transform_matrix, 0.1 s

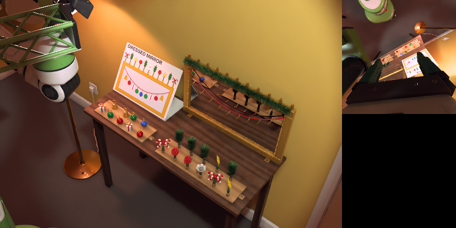R 460 295 713, 0 0 -100, 0 100 0, 94. Base. Camera 138 -1133 1545, 36 64 -69, 87 -49 0
matrix: -1.000 -0.001 0.001 0.460 -0.001 1.000 -0.001 0.295 -0.001 -0.001 -1.000 0.713; gripper: 0.094
base: 0.000 0.000 0.000

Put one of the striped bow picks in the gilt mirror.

matrix: -1.000 -0.001 0.001 0.461 -0.001 1.000 0.000 0.294 -0.001 0.000 -1.000 0.713
base: 0.022 -0.037 0.038
